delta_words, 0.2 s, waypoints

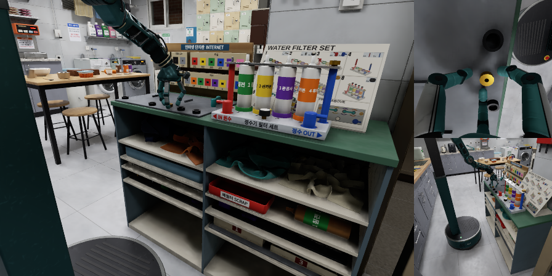R -151 199 947, 0 100 0, -90 0 -44, 51, tips 0 -31 152, 34 20 152, -27 15 153. Base. Camera 983, 1 35 94, 100 -2 0

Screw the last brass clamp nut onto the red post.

R left 2 down 1 near 4 open 1t500499500i498499500m498501500 B500500500
